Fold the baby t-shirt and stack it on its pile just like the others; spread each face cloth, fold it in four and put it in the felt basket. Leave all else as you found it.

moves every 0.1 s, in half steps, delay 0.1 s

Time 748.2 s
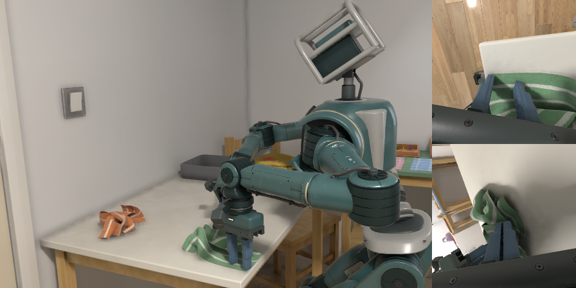C511 R498609513466564431529577557002e541566622 L510615474500600500431500572032e567560424

hold
L500506500500500500500
hold
L500506500500500500496
L498504501
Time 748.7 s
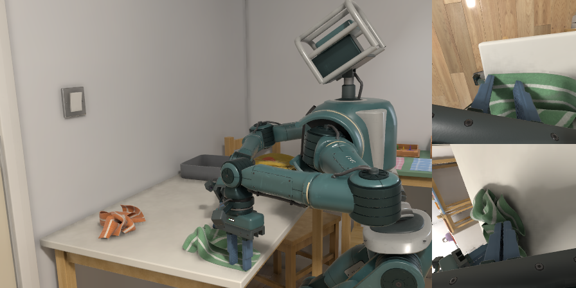C511 R498609513466564431529577557002e541566622 L510615474499600500431500572032e567560424

L497504503500500497496
L495504504
L497504503500500500496
L497506503
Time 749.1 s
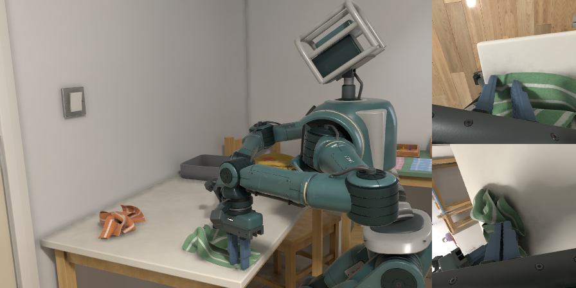C511 R498609513466564431529577557002e541566622 L510615475500600500431500572024e566560424

L497504503500500500496
L495504504
L495506504500500500496
L495504504
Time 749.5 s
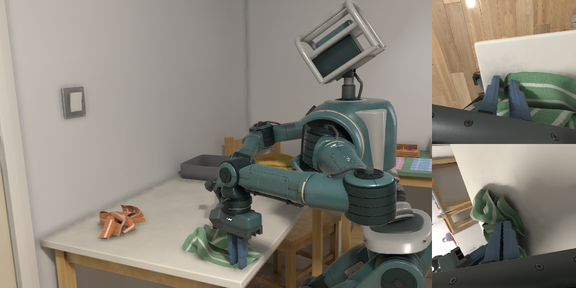C511 R498609513466564431529577557002e541566622 L509615476499600500431500572013e564560424

L497504503502500499494
L495506504502500499494
hold
L497504503
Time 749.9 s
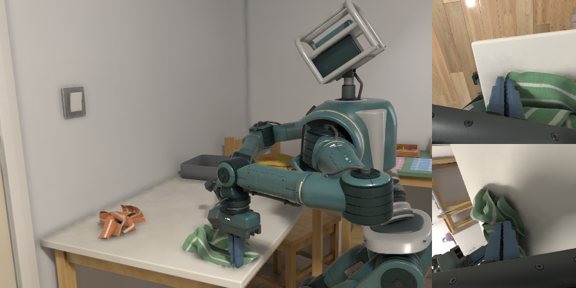C511 R498609513466564431529577557002e541566622 L508615476500600500431500572003e563560424

L498504501
hold
hold
hold
R498494504502504496500 L498498501
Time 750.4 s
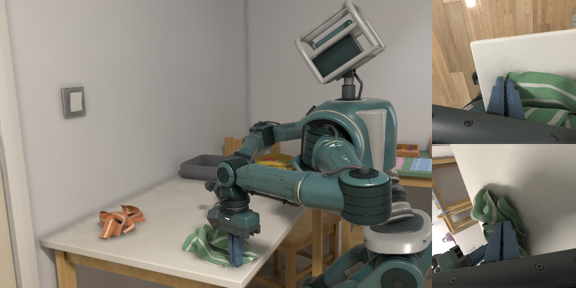C511 R498609513466564431529577557002e541566622 L508615476500600500431500572003e563560424

R499486508504506492500 L497488503
R501482510504508489500 L497482505500498500500
R500480513504508489500 L497478505500498500495
R500480516504508489500 L495476507500498500500e487506500
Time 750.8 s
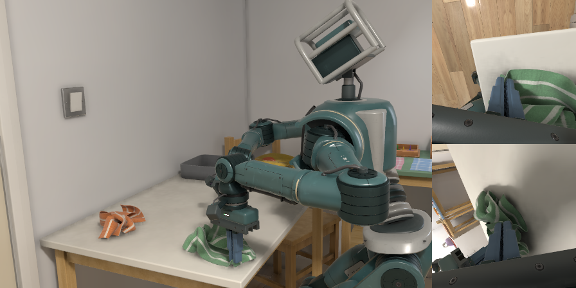C511 R498606515467568434536574557002e541563622 L508612477500600500430500572003e562560424

R501476517502508487500 L494474508e483508501
R501474520504510486500e501474510 L494472508500498500500
R500472521505510488500e500466506 L493470511500498500500
R501472526506514485500 L492468512500496500500
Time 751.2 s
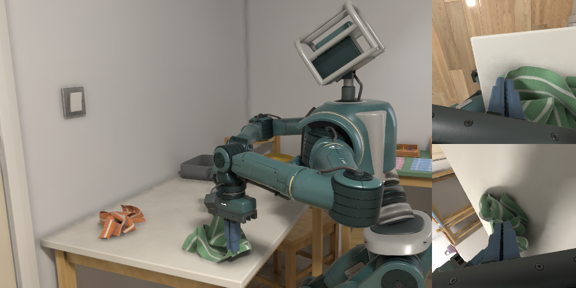C511 R498601519469572438546568557002e540559624 L507606479500600500430500571003e559561424

R500470528506518485500 L490468513500496500500
R500464534506522485500 L489464517501494502500
R501462538507524484500 L488460523501494502500
R502460546509526482500 L486458527501494502500
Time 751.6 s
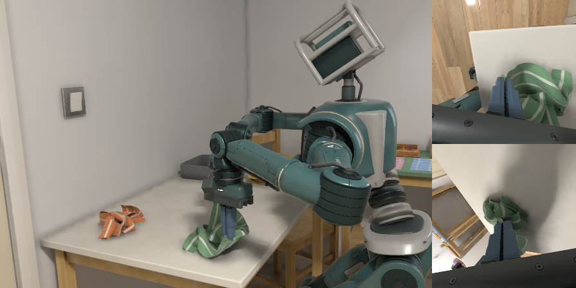C511 R499593525469578446561560552002e541552626 L504599482499600500427499568003e553560425

R503456550509526482500 L483456530501494502500
R504452554509528482500 L482452534503492503500
R503452560509528482500 L483450538501492504500
R503452560509528482500 L479450541500494503500
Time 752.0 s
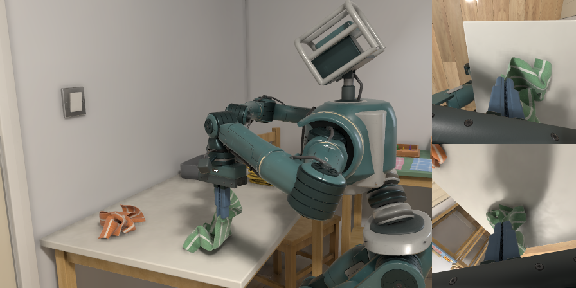C511 R499584536470585457578548541002e543543630 L501589489497600502424497564003e543557427

R502452561507528481500 L479452544501494502500
R500450562507530481500 L479452544503492503500
R502452561509528482500 L479452544503494503500
R503452560511526488500 L478450545503498503500
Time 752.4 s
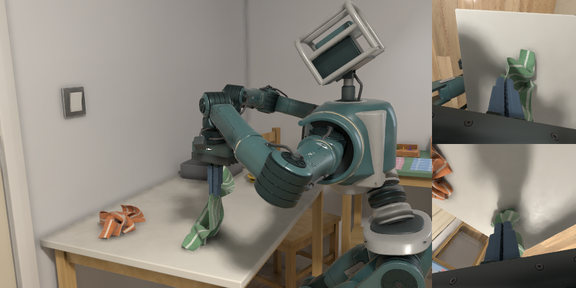C511 R500573550474591468591534525002e547535634 L497578498495600502421495561003e529553432

R502452558510526494500 L477450548502502506500
R502448561509526495500 L477446551502504506500e448464541
R502446561507524496500 L477446553502504506500
R502446561507524496500 L477446556504502507500
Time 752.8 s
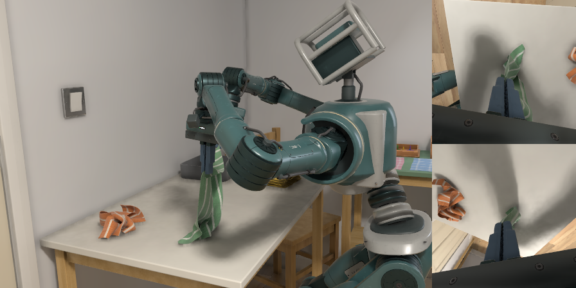C511 R501562563474594479596528509002e551527638 L493566509492600504422492562003e517547441

R502448561509524495500 L477448559504502507500
R503450560509524495500 L474448559504504507500
R501452560509524498500 L474452559502504506500e470452549
R498456559509524498500 L472454560502504506500e482442547
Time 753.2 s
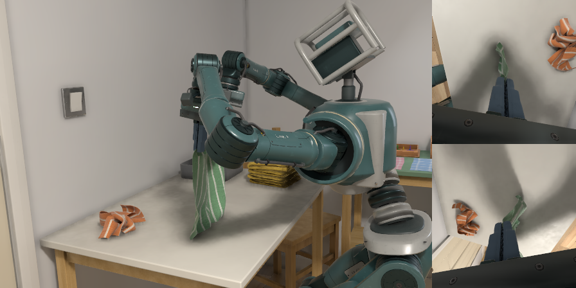C511 R501551576474596490597525493002e557520641 L488555522488599506424486563003e507539452

R496462558507524496500 L474460559504504507500e491442542
R495468556509524495500 L472466557504504507500e492450541
R494474555507522496500 L471472556504504507500e489462543
R491480552507518499500 L470480554504504507500
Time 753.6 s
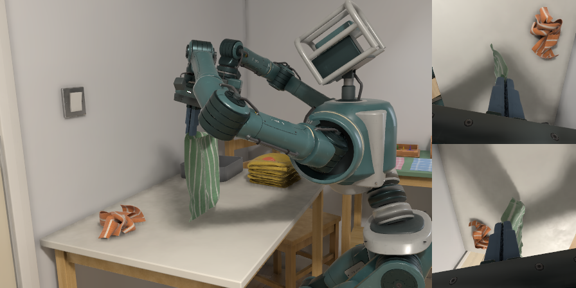C511 R500543589476597500595523478002e561515642 L482546535483598508426482565003e504527462

R489488552507516502500 L470484551502504509500
R487490550507512505500 L472486550502504509500
R484490550505510506500 L470488549502504509500
R482492547502508506500 L469490547504504507500
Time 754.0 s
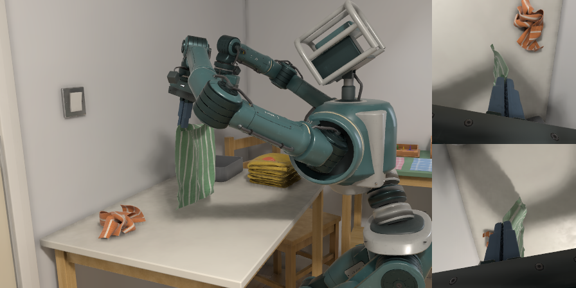C511 R498540600475596507591526469002e563513644 L476543546478597510429477567003e501522472

R479494546502508506500 L468490548504502507500
R479494546504508505500 L469492547504502507500
R479494544505508506500 L469494544502504509500
R479494541504508507500 L470494541502504509500
